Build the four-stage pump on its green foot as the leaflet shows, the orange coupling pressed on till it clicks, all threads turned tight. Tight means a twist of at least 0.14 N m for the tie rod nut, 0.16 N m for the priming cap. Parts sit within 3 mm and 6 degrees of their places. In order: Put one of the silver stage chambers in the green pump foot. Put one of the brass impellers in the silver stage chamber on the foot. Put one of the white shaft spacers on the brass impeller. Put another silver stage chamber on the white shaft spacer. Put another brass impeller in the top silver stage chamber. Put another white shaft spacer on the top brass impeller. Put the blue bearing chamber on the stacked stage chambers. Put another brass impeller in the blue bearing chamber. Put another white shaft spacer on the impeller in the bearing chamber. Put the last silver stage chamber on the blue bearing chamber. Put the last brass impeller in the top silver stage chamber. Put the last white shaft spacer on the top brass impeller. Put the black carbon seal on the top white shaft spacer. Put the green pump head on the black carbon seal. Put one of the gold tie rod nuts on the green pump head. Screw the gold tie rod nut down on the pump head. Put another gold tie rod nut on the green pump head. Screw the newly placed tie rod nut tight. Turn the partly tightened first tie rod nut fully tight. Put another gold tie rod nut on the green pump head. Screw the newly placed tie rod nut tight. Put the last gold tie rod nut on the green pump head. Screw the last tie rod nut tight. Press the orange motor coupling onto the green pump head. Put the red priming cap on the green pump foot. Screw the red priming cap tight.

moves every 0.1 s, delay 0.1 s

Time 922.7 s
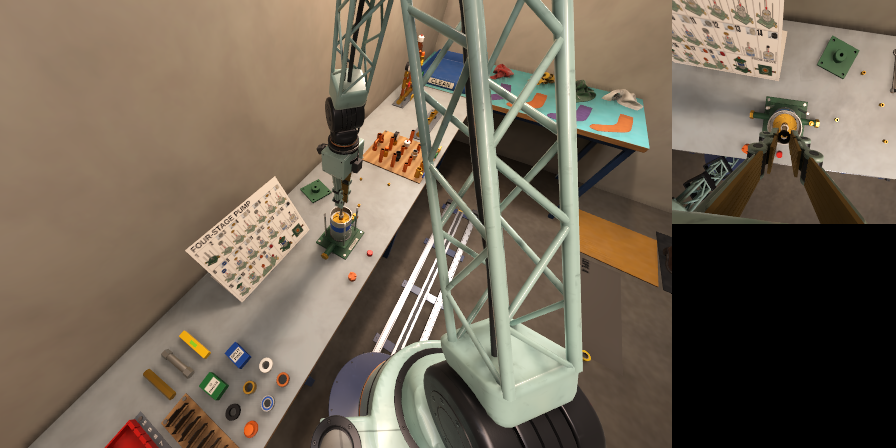C555 R509673395500600500554500584022e523480350 E498555

hold
hold
hold
hold
R500503501
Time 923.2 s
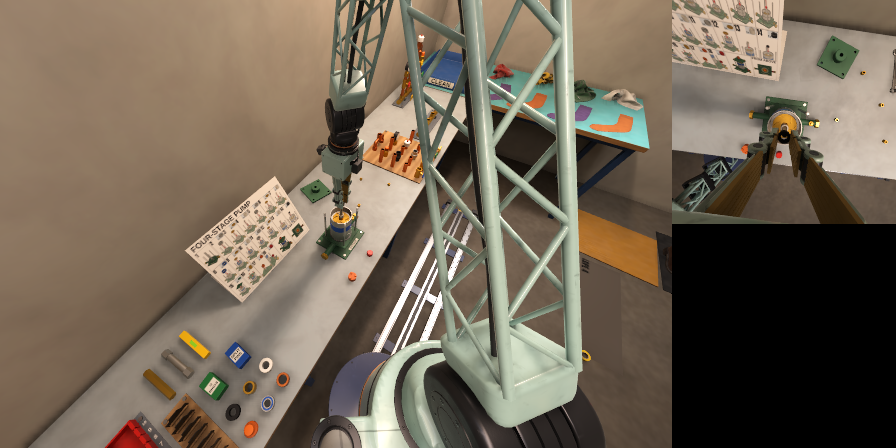C555 R509673395500600500554500584022e523480350 E498555

R500506502
R500508501
R501510500
R501517500
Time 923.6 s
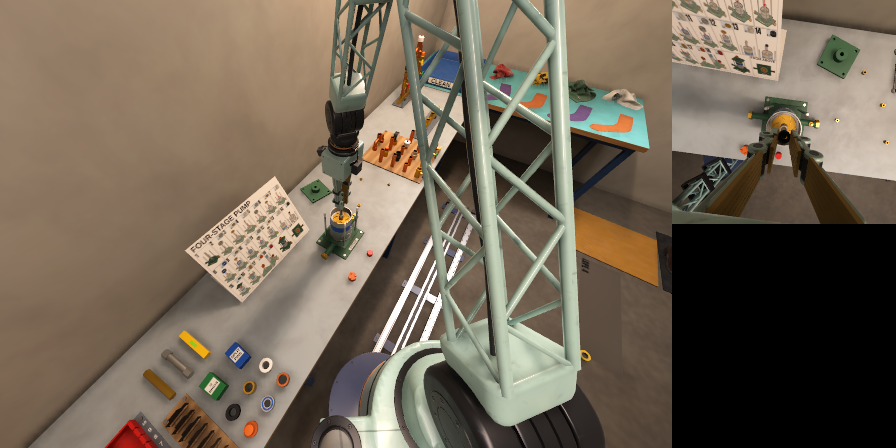C555 R509675396500600500554500584022e523483352 E498555

R500525500
R500526500
R500522500
R500517500
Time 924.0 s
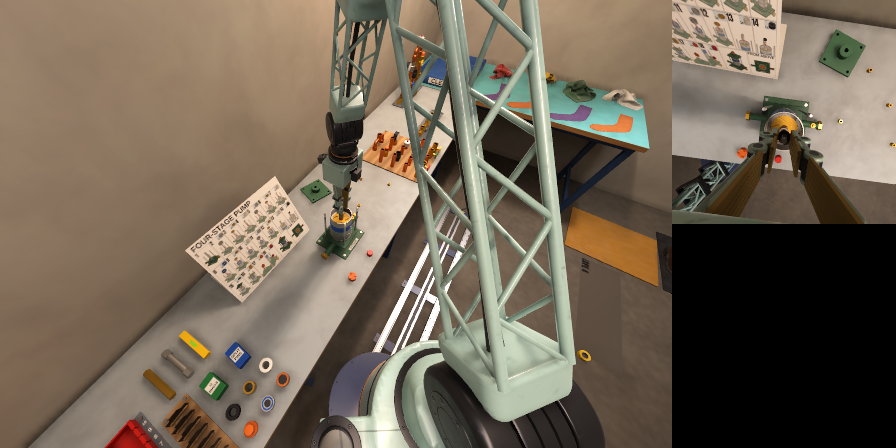C555 R509684396500600500554500584022e521489358 E498555

R500514500
R500514500
R500513500
R500509500
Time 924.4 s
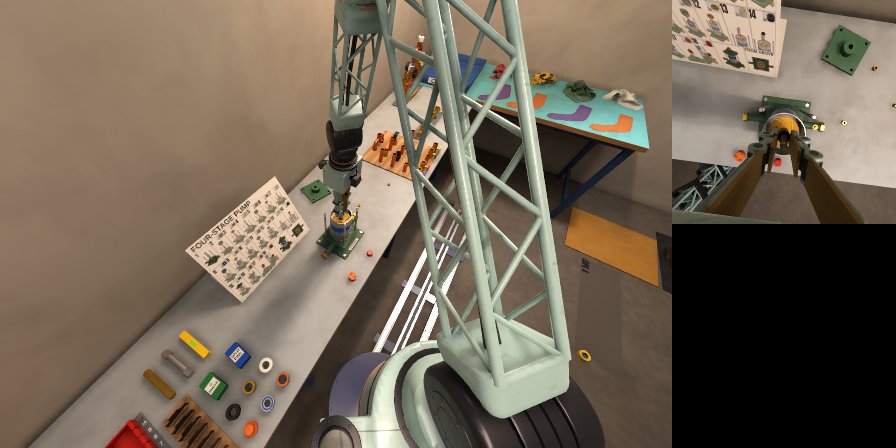C555 R509688396500600500554500584022e520492360 E498555

hold
hold
R500506500
R500503500
R500500500
